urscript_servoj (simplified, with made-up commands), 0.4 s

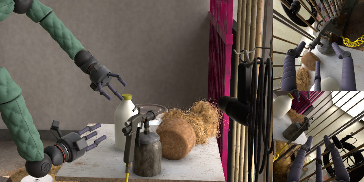R joints 30 11 83 67 108 79 -82, 540 -145 267, 77 62 14, -5 -16 99, 36. L joints 19 26 26 86 72 42 31, 649 178 311, 54 -69 -48, -84 -50 -21, 81. Torso joints 416. Camera 455 -1578 774, 14 96 -25, 99 -15 -1
right: servoj([0.5322, 0.1864, 1.4509, 1.1647, 1.8793, 1.3825, -1.4296])
right: rq_move(165)
left: servoj([0.3355, 0.4558, 0.4525, 1.4999, 1.2633, 0.7336, 0.5375])
left: rq_move(53)
set_torso([0.416])

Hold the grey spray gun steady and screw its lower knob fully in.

right: servoj([0.3750, 0.4199, 1.3995, 0.8746, 1.8169, 1.2167, -1.7441])
left: servoj([0.2131, 0.5297, 0.5420, 1.3835, 1.4400, 0.4687, 0.3263])
